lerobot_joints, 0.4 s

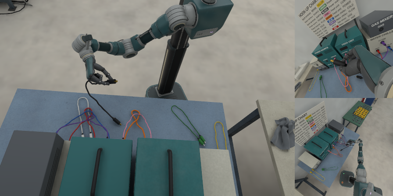R joints -18 40 86 92 96 -95 23, 264 -578 343, 57 71 -40, 78 -62 1, 6, tips 15 32 124, 15 62 125, 6 45 62, -10 43 56, -22 42 51. Torso joints 785. Base. Camera 788 -620 1108, -44 22 -87, 31 95 8
{"j1.pos": -17.5, "j2.pos": 40.0, "j3.pos": 86.1, "j4.pos": 91.6, "j5.pos": 96.2, "j6.pos": -95.4, "j7.pos": 22.7, "grip.pos": 6, "thumb_x.pos": 15.4, "thumb_y.pos": 32.3, "thumb_z.pos": 124.2, "index_x.pos": 15.3, "index_y.pos": 61.8, "index_z.pos": 125.3, "middle_x.pos": 6.4, "middle_y.pos": 44.8, "middle_z.pos": 62.2, "ring_x.pos": -10.0, "ring_y.pos": 43.2, "ring_z.pos": 55.5, "little_x.pos": -21.9, "little_y.pos": 41.6, "little_z.pos": 50.9, "t1.pos": 785.3, "forward.pos": 0.0, "left.pos": 0.0, "turn_left.pos": 0.0}

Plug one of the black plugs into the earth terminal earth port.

{"j1.pos": -13.2, "j2.pos": 42.0, "j3.pos": 86.8, "j4.pos": 99.3, "j5.pos": 100.7, "j6.pos": -90.8, "j7.pos": 40.9, "grip.pos": 0, "thumb_x.pos": 19.3, "thumb_y.pos": 66.0, "thumb_z.pos": 108.4, "index_x.pos": 21.7, "index_y.pos": 29.6, "index_z.pos": 109.0, "middle_x.pos": 6.4, "middle_y.pos": 44.9, "middle_z.pos": 62.2, "ring_x.pos": -10.2, "ring_y.pos": 43.5, "ring_z.pos": 55.3, "little_x.pos": -21.3, "little_y.pos": 41.1, "little_z.pos": 51.3, "t1.pos": 785.4, "forward.pos": 0.0, "left.pos": 0.0, "turn_left.pos": 0.0}
